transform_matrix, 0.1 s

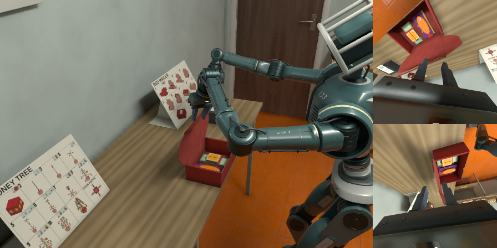R 635 -206 1053, 1 57 -82, -100 2 0, 36. L 573 100 1104, 29 -16 -94, 68 73 8, 34. Base. Camera 137 1234 1763, 35 -80 -49, -92 -38 -3
right matrix: -0.018 -1.000 0.010 0.635 -0.824 0.021 0.566 -0.206 -0.566 0.002 -0.825 1.053; gripper: 0.036
left matrix: -0.675 0.680 0.285 0.573 0.666 0.728 -0.163 0.100 -0.319 0.080 -0.944 1.104; gripper: 0.034
base: 0.000 0.000 0.000

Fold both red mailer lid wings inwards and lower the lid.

right matrix: -0.018 -1.000 0.010 0.634 -0.824 0.021 0.566 -0.207 -0.566 0.001 -0.824 1.053
left matrix: -0.521 0.817 0.248 0.589 0.766 0.575 -0.288 0.123 -0.378 0.040 -0.925 1.091; gripper: 0.036
